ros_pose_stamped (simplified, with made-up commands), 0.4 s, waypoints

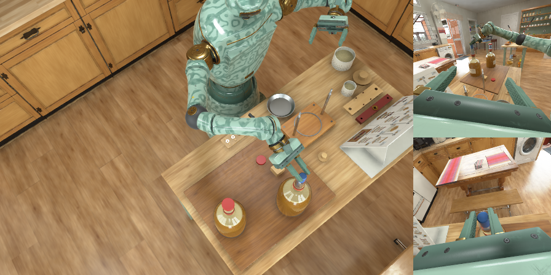R 766 -300 364, 85 6 -53, 5 -100 -2, 26. L 417 178 363, 45 -89 -7, -86 -41 -30, 110. Base. Camera 949 -731 1545, -39 20 -90, 62 78 -9
right_pose: {position: {x: 0.7661, y: -0.2997, z: 0.3639}, orientation: {x: -0.874, y: -0.019, z: -0.485, w: 0.022}}
right_gripper: {position: 0.0260}
left_pose: {position: {x: 0.4170, y: 0.1780, z: 0.3632}, orientation: {x: 0.557, y: -0.475, z: 0.628, w: 0.264}}
left_gripper: {position: 0.1100}
base: {forward: 0.0000, left: 0.0000, turn_left: 0.000}

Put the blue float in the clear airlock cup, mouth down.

right_pose: {position: {x: 0.7665, y: -0.3002, z: 0.3470}, orientation: {x: -0.874, y: -0.018, z: -0.485, w: 0.022}}
right_gripper: {position: 0.0222}
base: {forward: 0.0002, left: 0.0000, turn_left: 0.000}
